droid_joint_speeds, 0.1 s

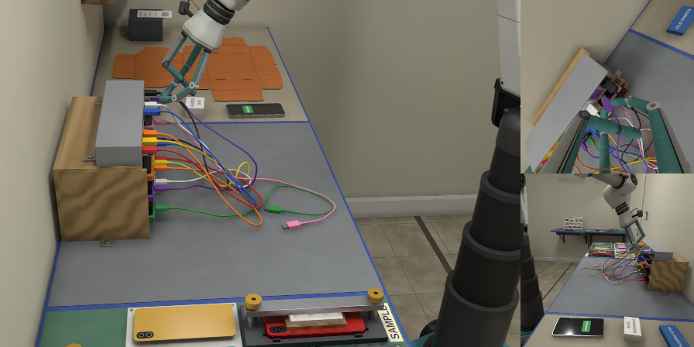R joints 91 73 -97 101 -118 65 49, 606 -437 1031, 49 -20 -85, -83 19 -52, 39, tips 0 53 154, 12 7 198, -11 -1 196. Torso joints 459. Base. Camera 1068 762 1596, -44 -74 -50, -87 48 5

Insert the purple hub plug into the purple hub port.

[0.06, -0.05, -0.07, -0.02, -0.06, 0.00, -0.56, 0.86, 0.000, 0.000, 0.000, 0.000, 0.000, 0.000, 0.000, 0.000, 0.000, 0.000, 0.000, 0.000, 0.00]
